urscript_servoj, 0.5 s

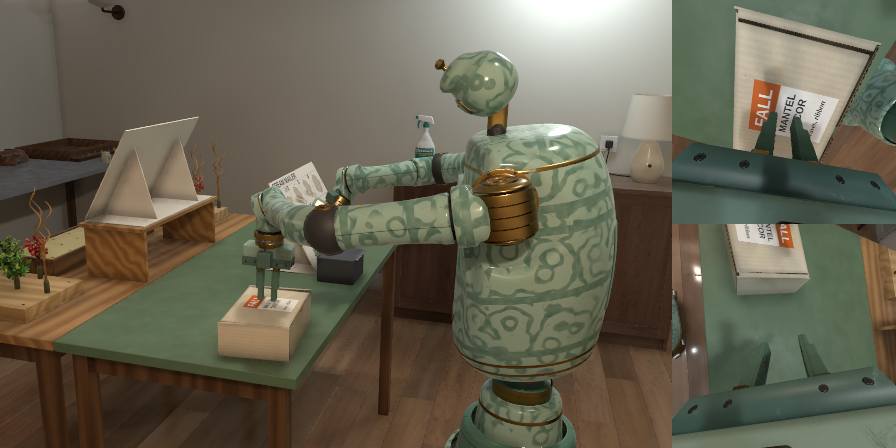R joints 68 69 -65 114 94 -60 -39, 531 -263 145, 44 42 -79, 87 2 49, 40. L joints 89 -1 -85 57 108 -105 1, 577 -21 99, 4 1 -100, -100 -1 -4, 20. Torso joints 270. Base. Camera 168 1363 646, 17 -95 -25, -98 -18 2
servoj([1.1781, 1.2016, -1.1392, 1.9820, 1.6454, -1.0487, -0.6893]) # right
rq_move(162) # right
servoj([1.5467, -0.0244, -1.4921, 0.9872, 1.8855, -1.8274, 0.0208]) # left
rq_move(209) # left
set_torso([0.270])
set_base([0.000, 0.000, 0.0000])

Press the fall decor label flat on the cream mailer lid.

servoj([1.1805, 1.1988, -1.1400, 1.9858, 1.6404, -1.0533, -0.6798]) # right
servoj([1.5461, 0.1646, -1.4379, 1.2027, 1.9251, -1.8112, 0.0272]) # left
rq_move(116) # left
set_base([0.000, 0.000, 0.0001])
